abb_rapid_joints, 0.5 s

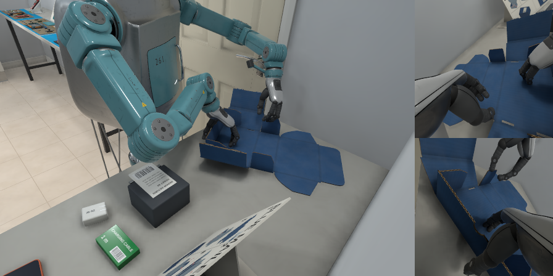R joints 52 24 -85 121 24 -91 75, 334 -27 26, -18 -5 -98, 95 25 -19, 84, tips 15 -3 125, 21 97 125, 4 95 125. L joints 68 37 -75 96 76 -61 14, 466 95 90, -29 -5 -96, -69 70 18, 25, tips 16 -29 123, 21 -67 124, 4 -71 125. Torso joints 362. Base. Camera 518 -745 555, -24 78 -58, 95 32 3
T_ROB_R: MoveAbsJ [52.2,24.1,-85.2,120.7,24.2,-91.1,75.1], vmax, fine, tool0;
T_ROB_R: g_MoveTo 84.3;
T_ROB_R: Set_thumb [14.7,-3.5,124.6];
T_ROB_R: Set_index [20.9,97.2,125.2];
T_ROB_R: Set_middle [4.2,94.5,125.1];
T_ROB_L: MoveAbsJ [67.6,37.4,-74.5,95.8,75.9,-61.5,13.5], vmax, fine, tool0;
T_ROB_L: g_MoveTo 25.0;
T_ROB_L: Set_thumb [15.8,-28.7,122.8];
T_ROB_L: Set_index [21.1,-66.8,124.4];
T_ROB_L: Set_middle [4.3,-70.6,124.6];
Set_torso [361.8];
Set_base [0.0,0.0,0.0];

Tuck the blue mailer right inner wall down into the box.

T_ROB_R: MoveAbsJ [51.9,24.1,-85.1,118.5,26.3,-89.8,74.0], vmax, fine, tool0;
T_ROB_R: g_MoveTo 92.9;
T_ROB_R: Set_thumb [14.3,-3.5,124.6];
T_ROB_R: Set_index [20.3,94.0,125.9];
T_ROB_R: Set_middle [4.7,116.2,124.1];
T_ROB_L: MoveAbsJ [69.0,27.7,-71.1,66.3,96.5,-72.4,-22.2], vmax, fine, tool0;
T_ROB_L: g_MoveTo 35.6;
T_ROB_L: Set_thumb [15.3,-22.0,124.3];
T_ROB_L: Set_index [21.1,-72.0,125.1];
T_ROB_L: Set_middle [4.3,-72.4,125.2];
